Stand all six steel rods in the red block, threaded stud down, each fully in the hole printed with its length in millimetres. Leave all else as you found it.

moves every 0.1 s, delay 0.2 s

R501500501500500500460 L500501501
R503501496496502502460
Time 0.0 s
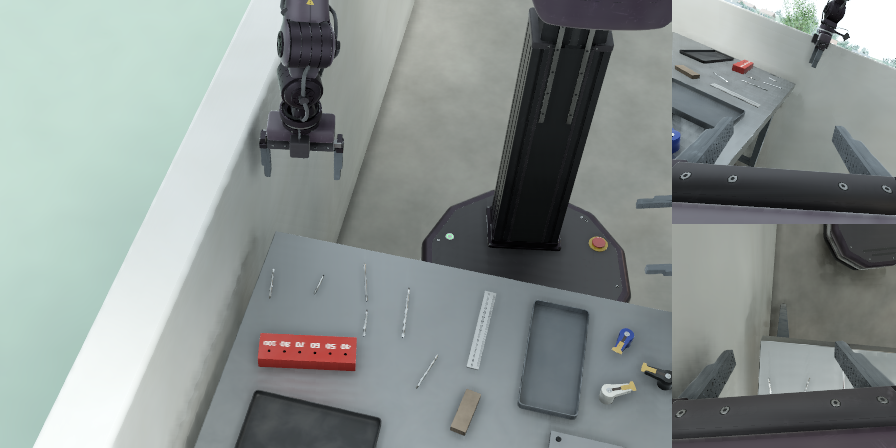C551 R488835549500600500600500494110e492728613 L631837517401511503500475597110e734779571

R508502488490506506460
R512501482487508508500 L501500501
R515501478487508508460
R516502474488507507460
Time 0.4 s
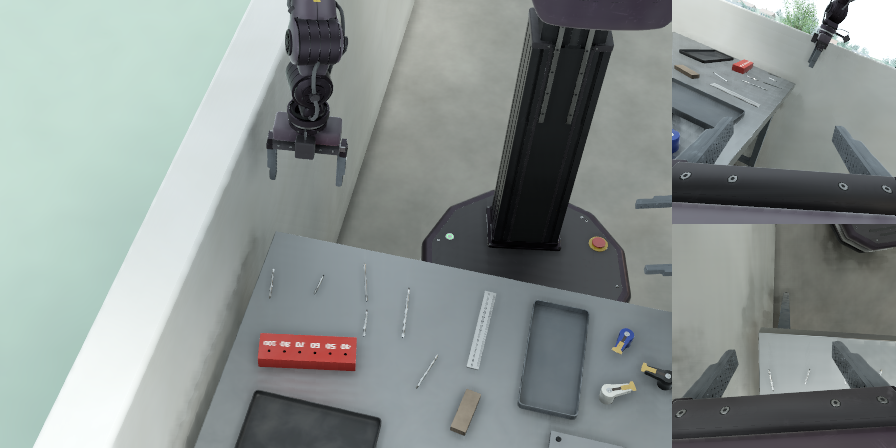C551 R491835546495599491599504488097e492727615 L631838517401511503500475597110e734779570

R518503470488507506460
R520504468489507505461
R521503466489506504500
R522503465490506504500
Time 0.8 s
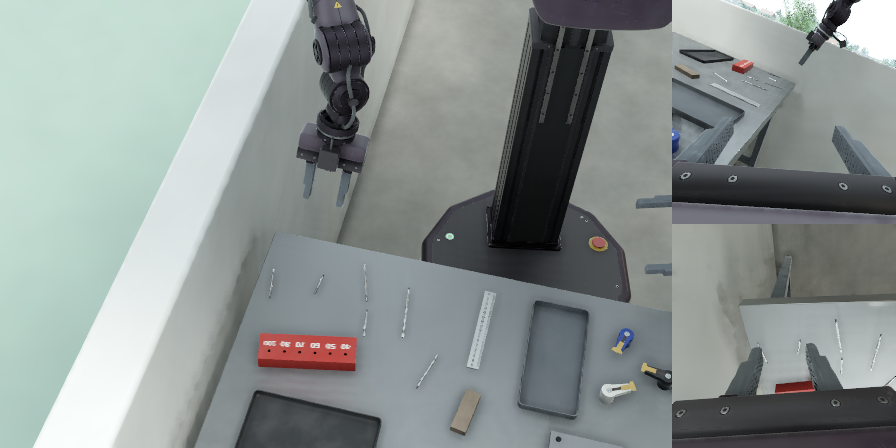C551 R499836534483595474596510475040e491733615 L631837517401511503500475597110e734779571

R522503464491506503500
R523503462491506502500
R524503460492505502500
R525503460493505502500
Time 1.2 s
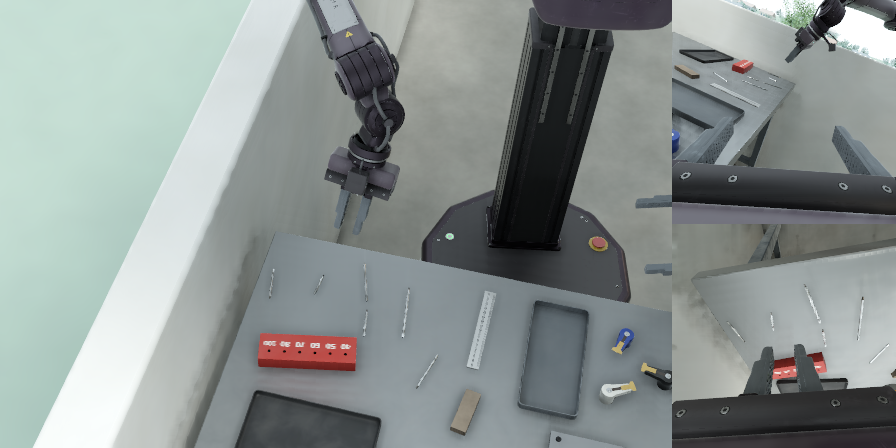C551 R509837518477589462593509465022e491762612 L631837517401511503500475597110e734779571

R525504460493505502500
R524504461494504501500
R523503463495504501500
R522503464495504500500
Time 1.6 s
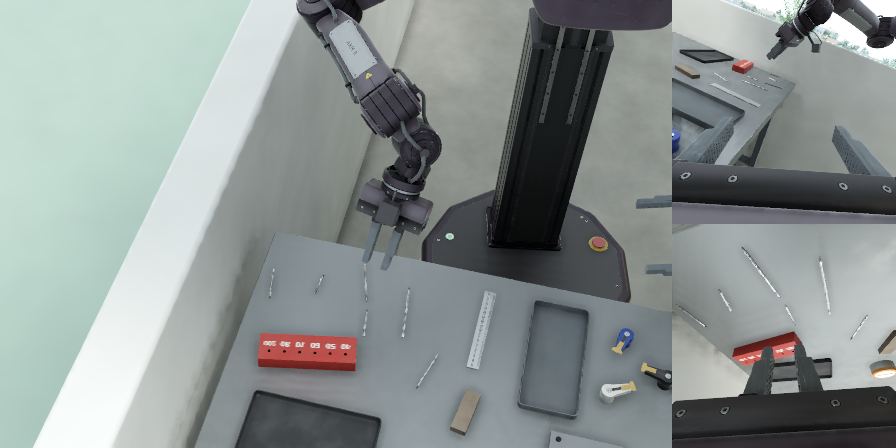C551 R520838500472585455590507457022e500783599 L631837517401511503500475597110e734779571

R522504465495503500500
R520504468496503500500
R519504470497503499500
R517504473497502499500
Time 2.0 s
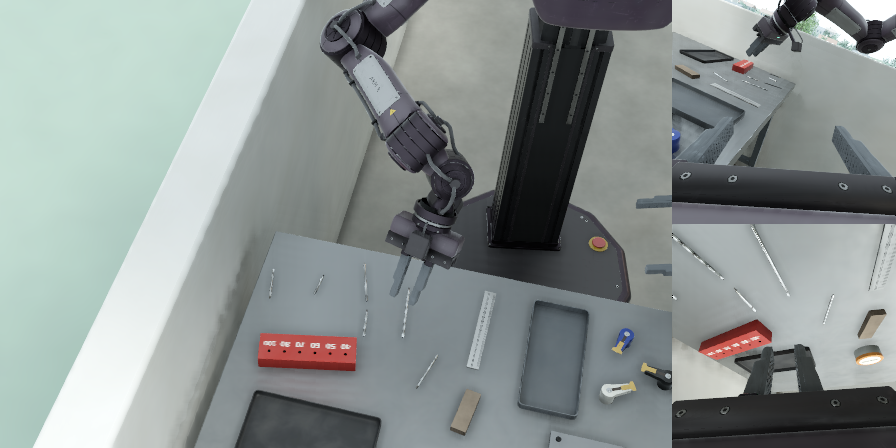C551 R531840484469582451587504452022e510791586 L631837517401511503500475597110e734779571

R514504476497502500500
R512504480498502500500
R510504483499501499500
R507503489
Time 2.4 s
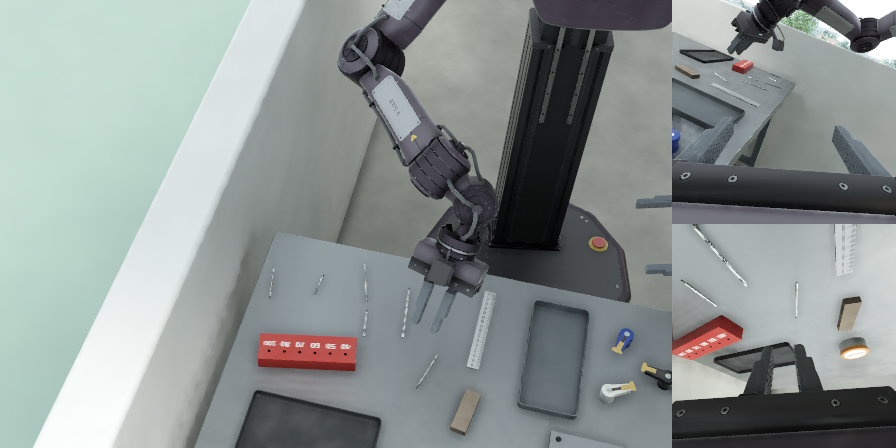C551 R539841473468580449586501448022e518793577 L631837517401511503500475597110e734779571

hold
hold
hold
hold
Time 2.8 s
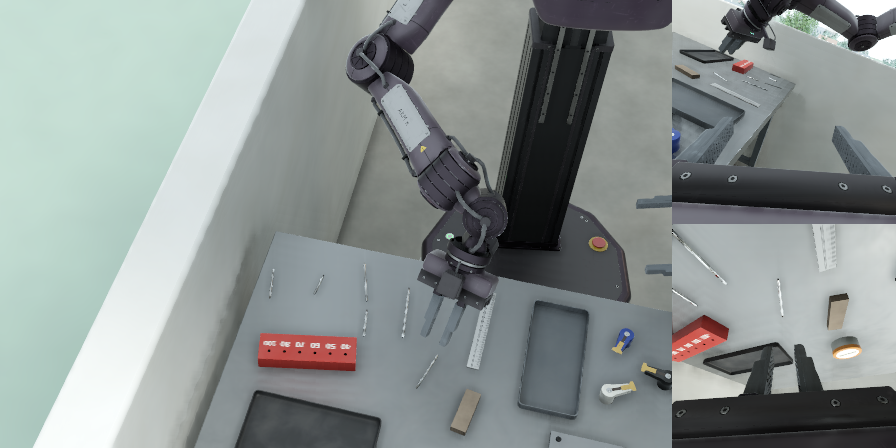C551 R541842469468580449585500448022e521793573 L631838517401511503500475597110e734779571

hold
R500501502e498497499
hold
hold
hold
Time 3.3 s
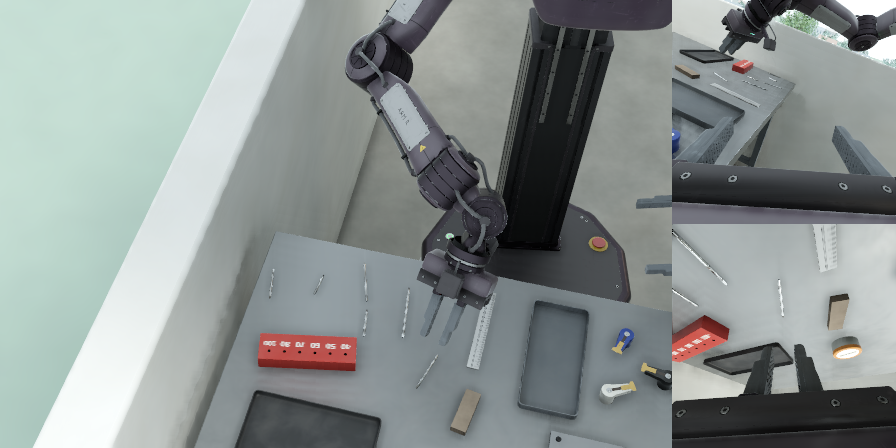C551 R541843469469580449585500448022e521792573 L632837517401511503500475597110e734779571

R501502501 L500500501
R501505501e500505499 Le502503500
R500510501e500510499 Le503506501
R499513501e500513499 Le505508502
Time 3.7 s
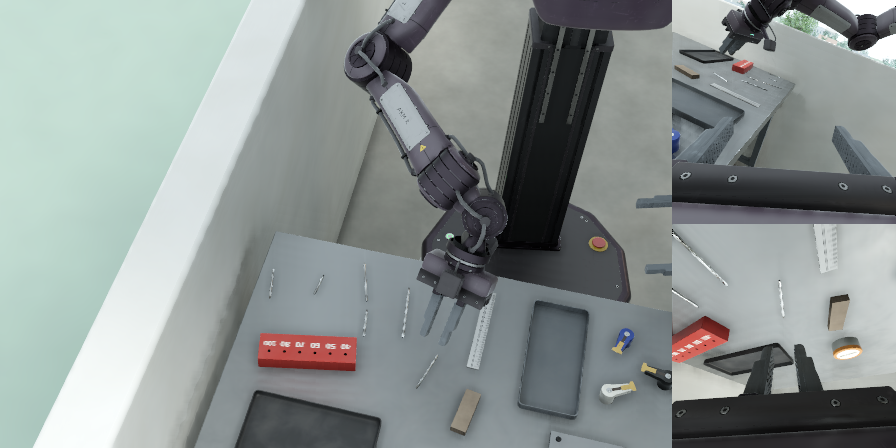C551 R541843469469580449585500448022e520792573 L631837517401511503500475597110e734779571

R500515501e501515499 L500499501e505509502
R500517501e501518500 Le505510503
R500518501e501519500 Le505511503
R500518501e500518499 Le505511502
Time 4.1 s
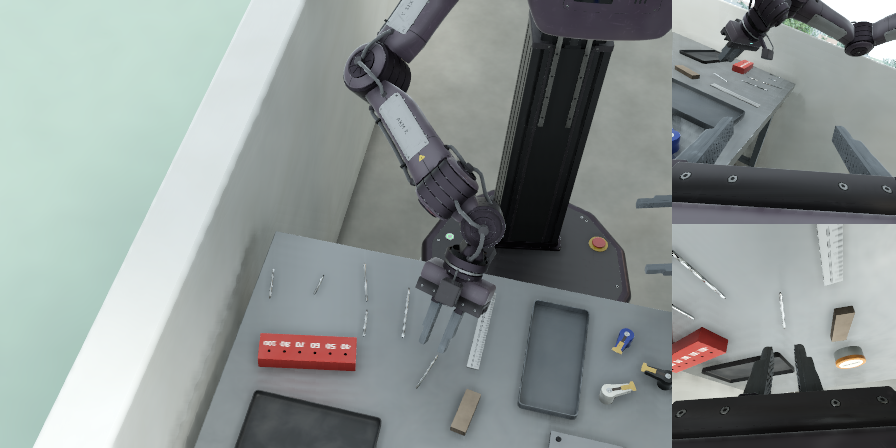C551 R541849469469580449585500448022e520798573 L631837517401511503500475597110e736782572

R500516501e500516499 Le504510502
R500512500e500512499 L500501501e503508501
R501509501e501508499 Le501506501
R500505501e501504500
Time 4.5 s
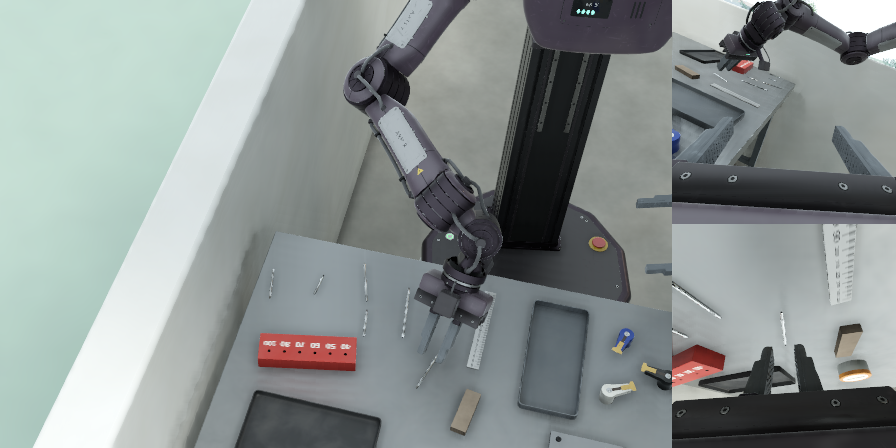C551 R541856469469580449585500448022e520805573 L631837517401511503500475597110e739786573

R500502501e500501500
hold
hold
R500506500
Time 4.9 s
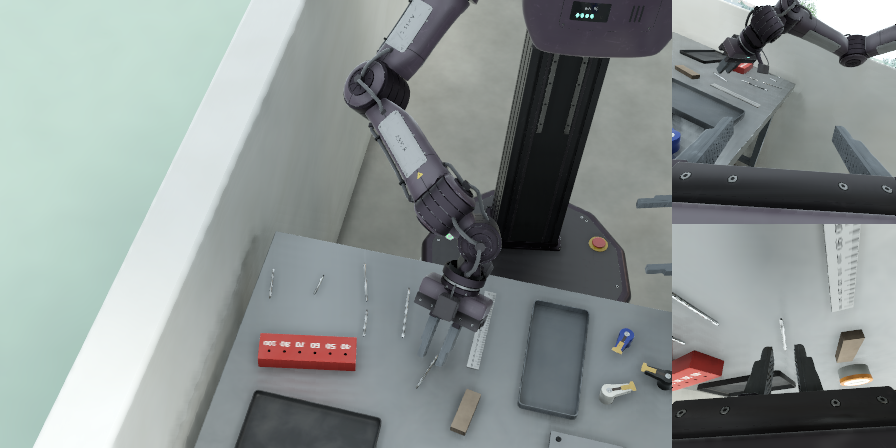C551 R541858469469580449585500448022e520808573 L632837517401511503500475597110e739788574

R500512500500500500491
R500512501
R499509501
R499507501
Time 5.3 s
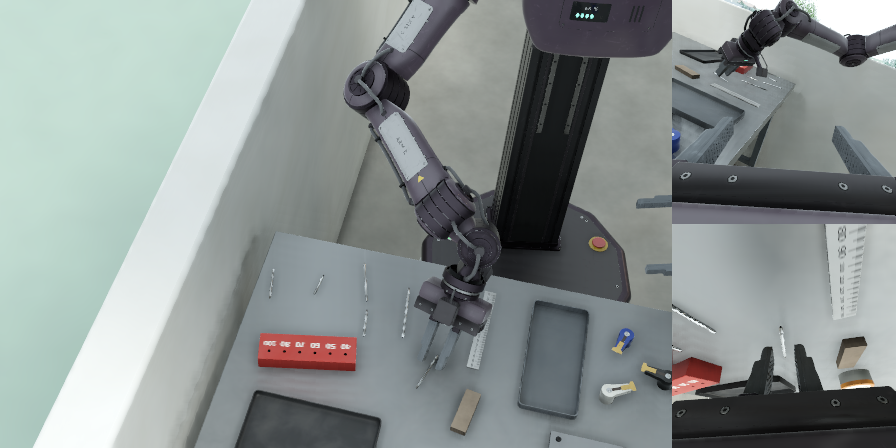C551 R541861469469580449585500448022e520808573 L632837517401511503500475597110e739788574

R500505501
hold
hold
R500502501500500500500
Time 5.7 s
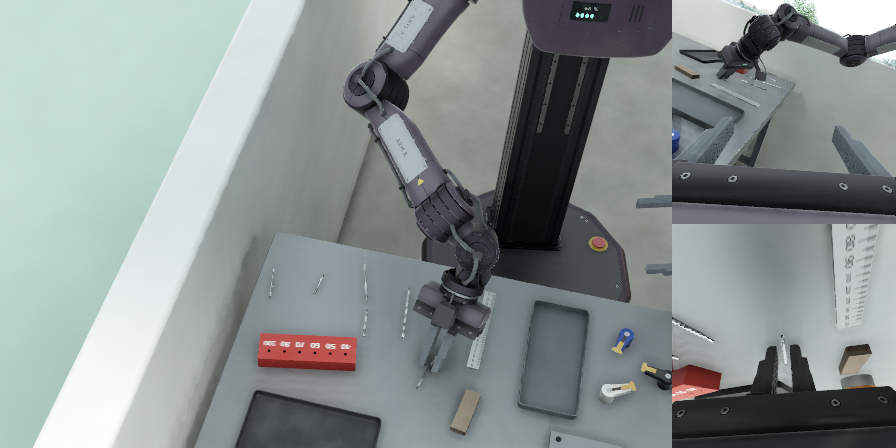C551 R541863469468580449585500448013e520808573 L632837517401511503500475597110e739788574

R500502501500500500487
hold
hold
hold
hold
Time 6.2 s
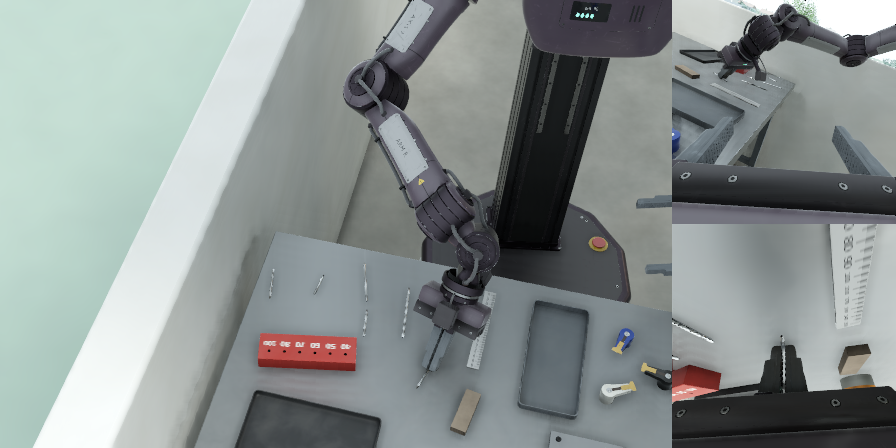C551 R541863469468580449585500448003e520808573 L632837517401511503500475597110e739788574

hold
R500496501
R499491501501498502500
R495488502505488510500
R489488503509476518500
R483489503512472522500
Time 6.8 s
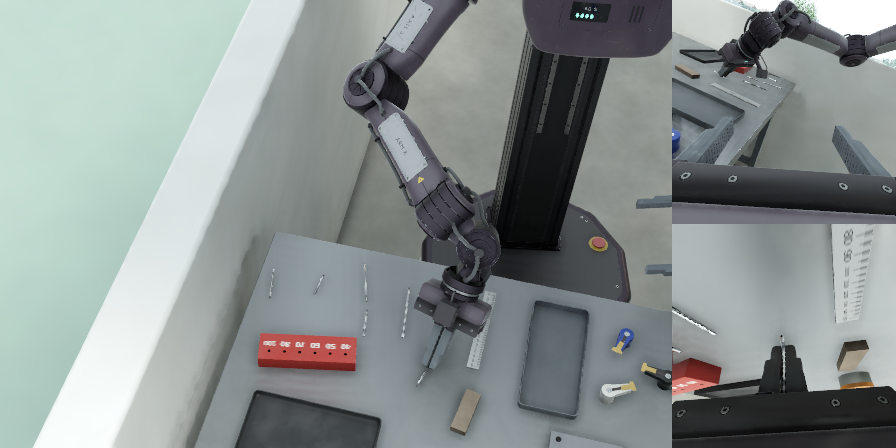C551 R541861469468580449587504451003e520808573 L631838517401511503500475597110e739788574

R480489503513471523500
R478489504514472523500
R475489505514472523500e484475500
R473488505514472523500
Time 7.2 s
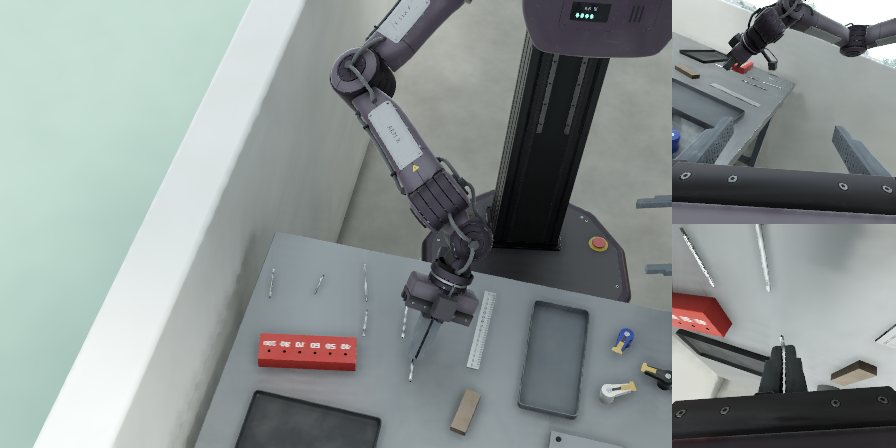C551 R533856470463576447591540494003e514800572 L632837517401511503500475597110e739788574

R471488505515473523500
R470489505515473523500
R469489505515473524500
R469489506516474524500
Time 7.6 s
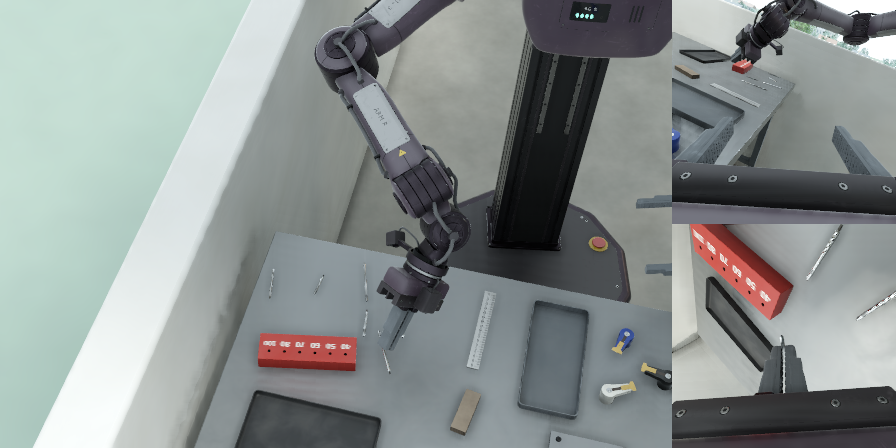C551 R521850471458573446564566540003e507789573 L631837517401511503500475597110e739788574

R470490506516474524500
R470492505517474524500
R471493505517475525500
R473493505518475525500
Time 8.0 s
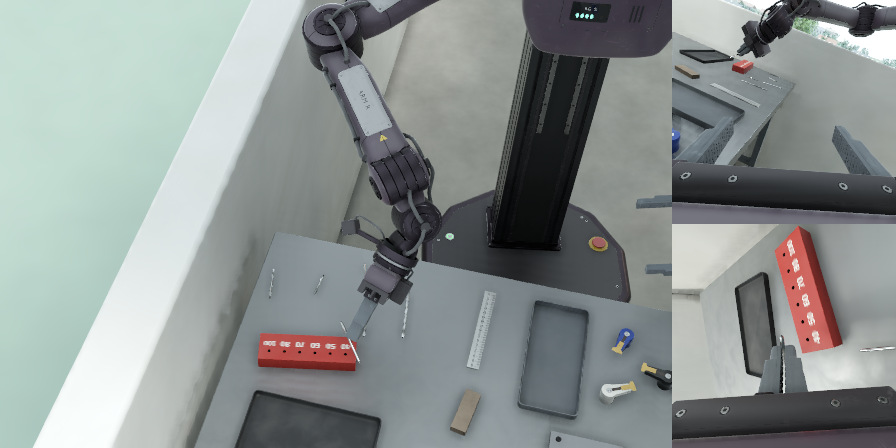C551 R507846472454569444515568572003e502781577 L632837517401511503500475597110e739788574

R475494504518476524500
R478496504518476524500e496486504
R481498504519476525500
R484500503520477525500
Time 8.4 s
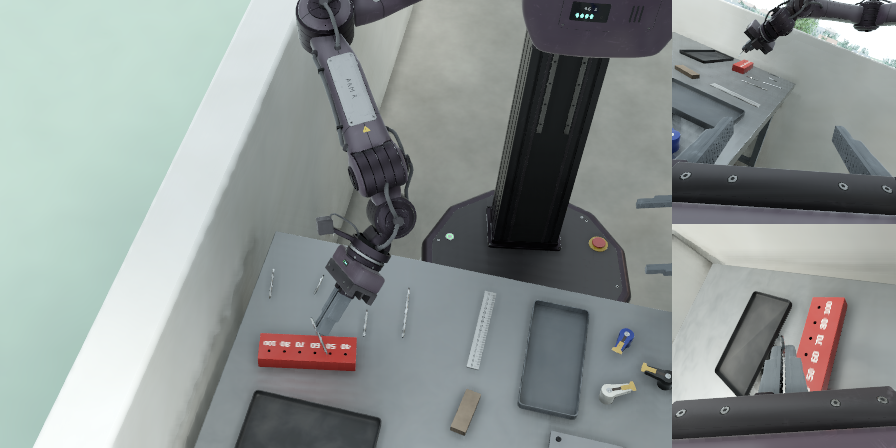C551 R495843473449565443463543582003e498775580 L631837517401511503500475597110e739788574

R488503503519479523500
R494508502511487515500
R499511501
R501508501
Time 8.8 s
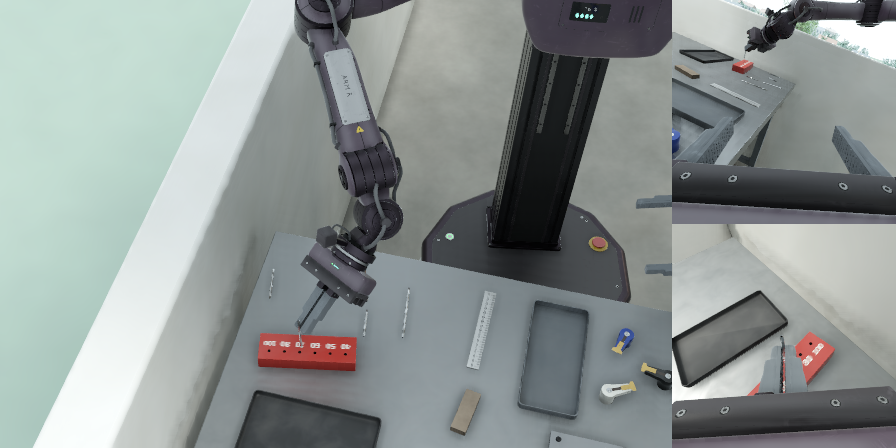C551 R489844474445560442429502570003e497770580 L631837517401511503500475597110e739788574

R501502501500500500500
R500500501
hold
hold
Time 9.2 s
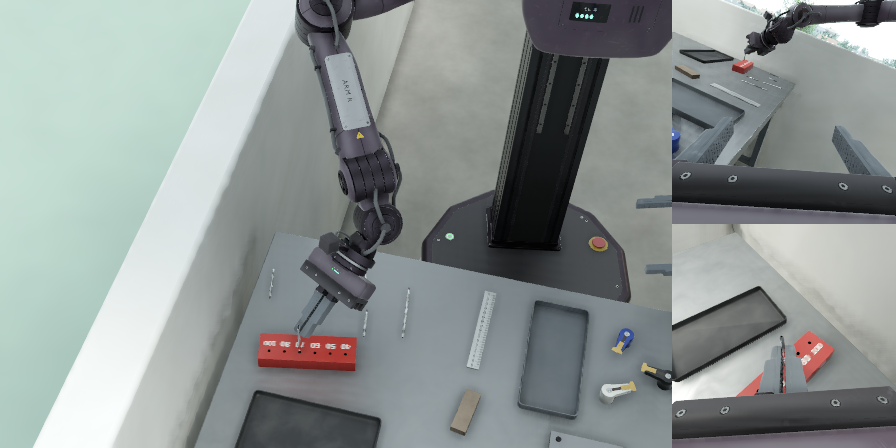C551 R489846474445560442428500569003e498771580 L631837517401511503500475597110e739788574

R501501501
R501502501
R500503501
R500505501
R500506501
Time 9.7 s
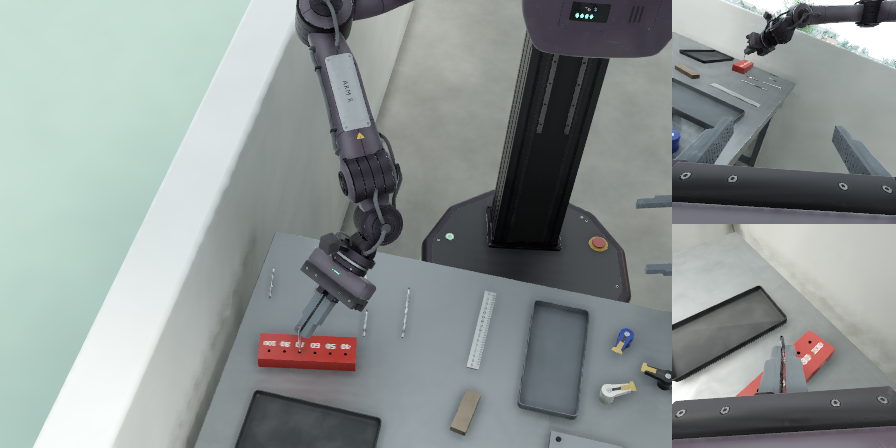C551 R489847474445560442428500569003e498771580 L631837517401511503500475597110e739788574

R500506501
R500507501
R500509501
R500509501
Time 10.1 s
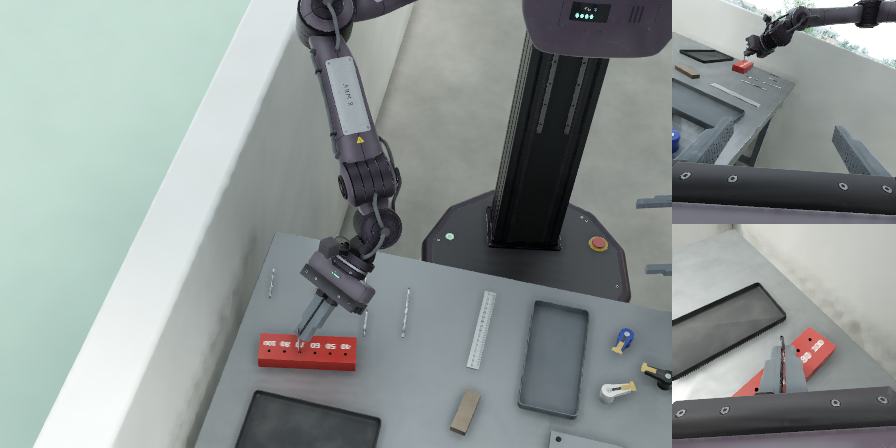C551 R489849474445560442428500569003e498772579 L631837517401511503500475597110e739788574

R501508501
hold
hold
hold
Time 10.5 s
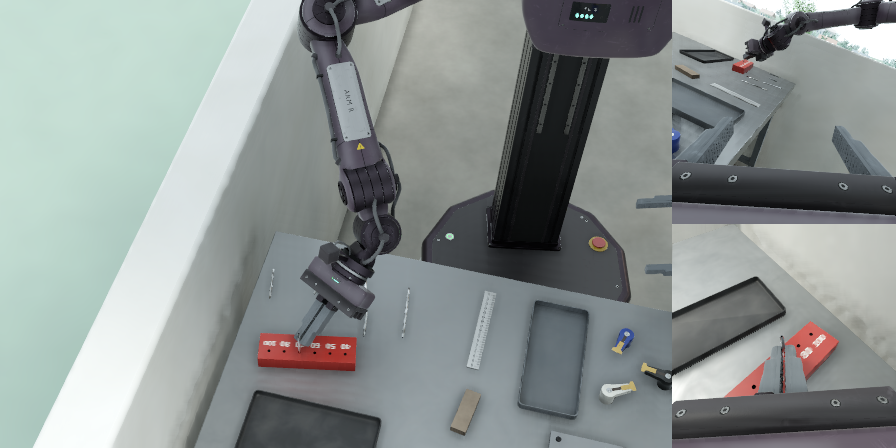C551 R489852474444560442428500569003e499773578 L631837517401511503500475597110e739788574

R500501501501500500510
hold
hold
hold
hold
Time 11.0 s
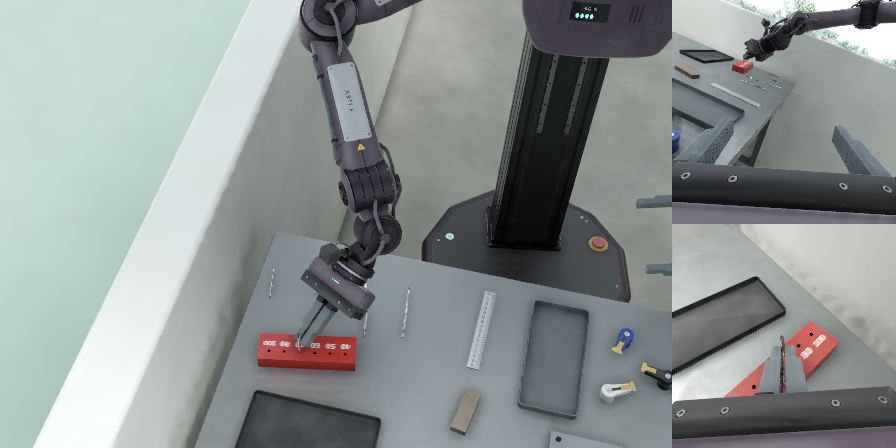C551 R489852474444560442428499569003e499773578 L632837517401511503500475597110e739788574

hold
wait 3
R505497505
R509495510498501498500
R507496512493508489500
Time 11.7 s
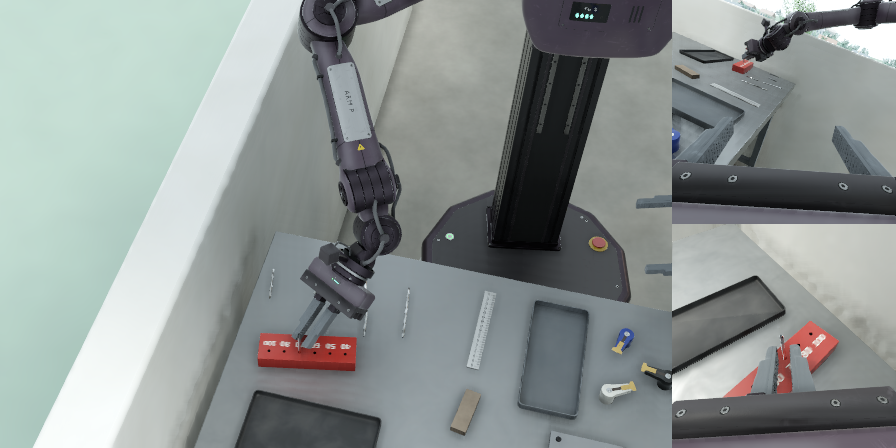C551 R489853474444560442428499569013e499773578 L631837517401511503500475597110e739788574

R503499513488517479500
R500500514487521474500
R499500516487522474509
R498499518488523475500
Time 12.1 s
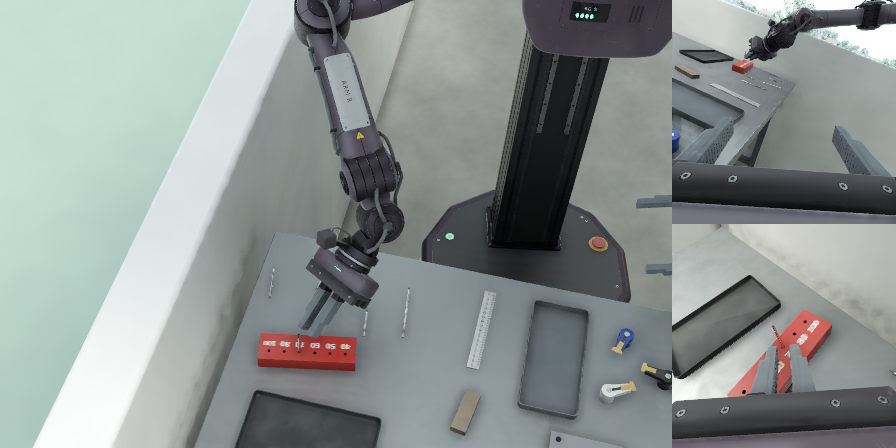C551 R491851479448564444439518577013e497773583 L631837517401511503500475597110e739788574

R499500518489524475500e496496511
R498500519489525476500
R497500519490526476500
R498502520491526476500
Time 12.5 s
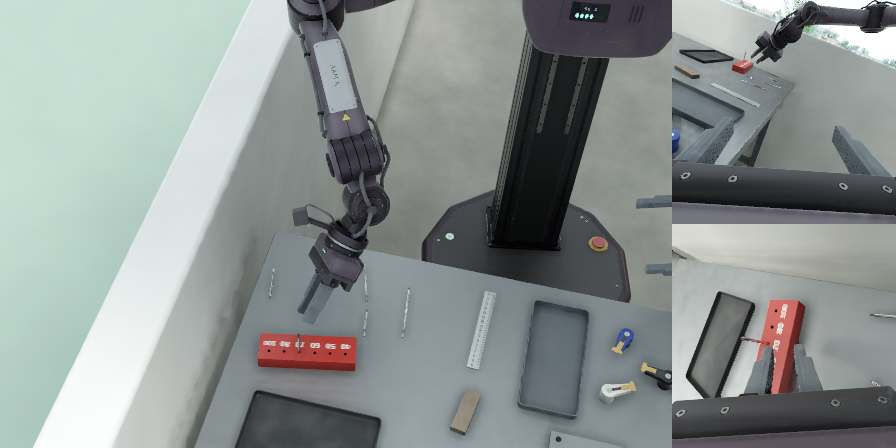C551 R490851486457574449482548586022e494773589 L631837517401511503500475597110e739788574

R497502519491527477500
R496502520493528478500
R496502520494528478500
R495503519494528479500
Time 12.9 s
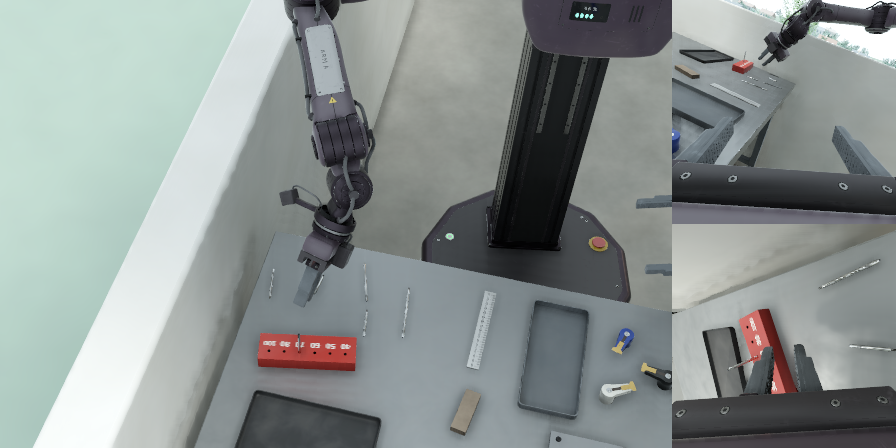C551 R488851494466582454534556575022e492772595 L631837517401511503500475597110e739788574

R493503519495529479500
R492504518497530480500
R491504517498531480500
R490505516498531481500
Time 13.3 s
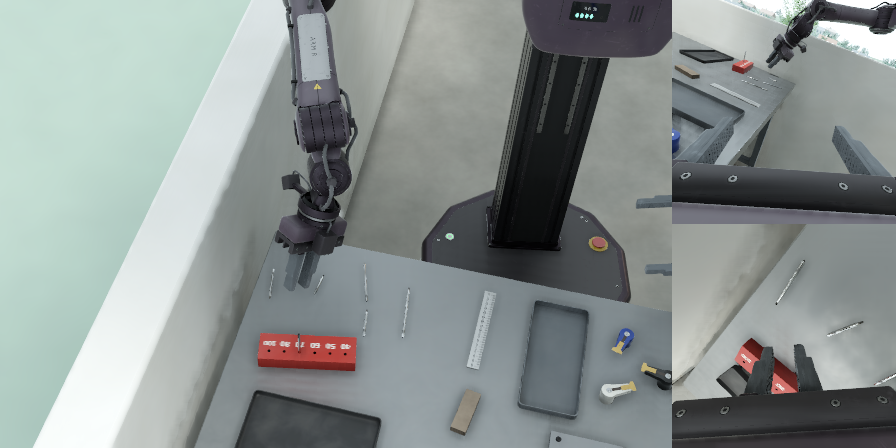C551 R486852502476589461578541546022e491770600 L631837517401511503500475597110e739788574

R488506516499531482500
R488507514500531482500
R488507511501530484500
R490510508501518490500
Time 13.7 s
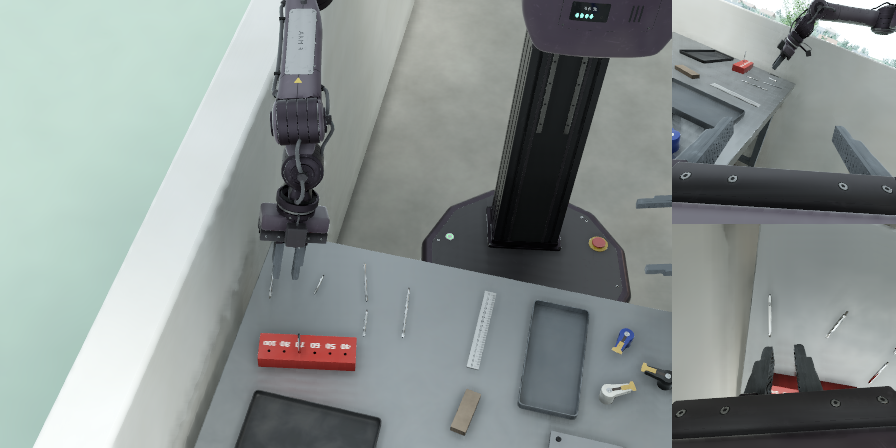C551 R480854509486594469599515503022e491770602 L631837517401511503500475597110e739788574

R492511505500506497500
R496508503
hold
hold
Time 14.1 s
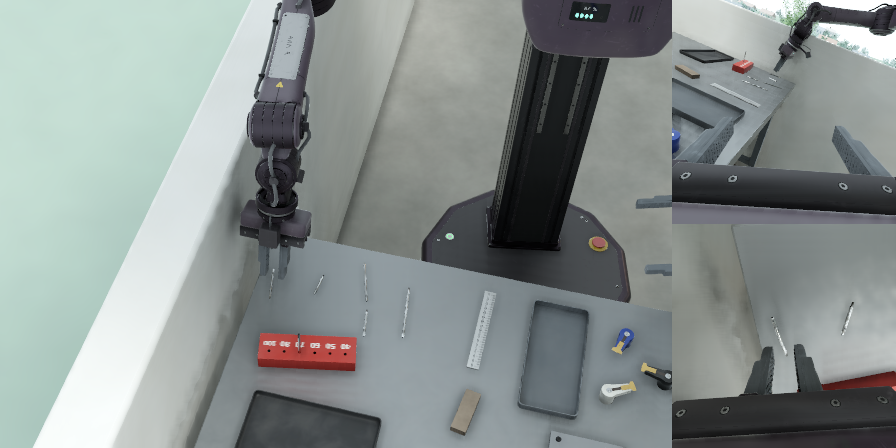C551 R476858512493596473597500474022e491771601 L631838517401511503500475597110e739788574

hold
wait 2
R500499501
hold
R501500500
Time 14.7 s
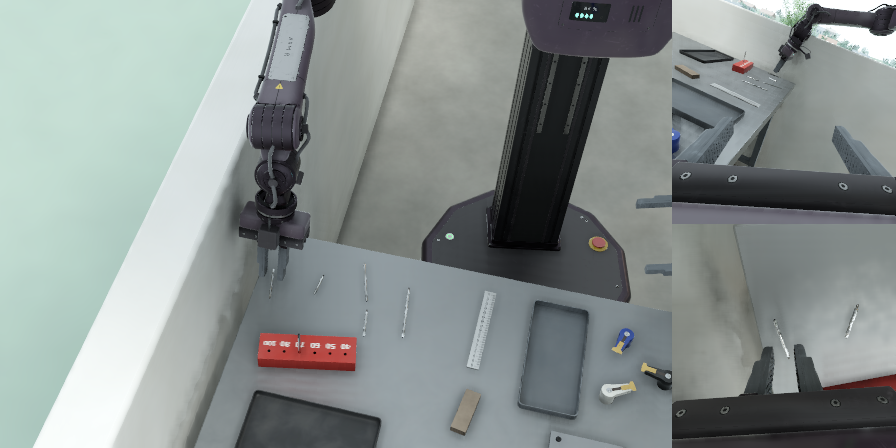C551 R475859512493596473597500474022e491771601 L631837517401511503500475597110e739788574

hold
hold
R501507501
R501513501
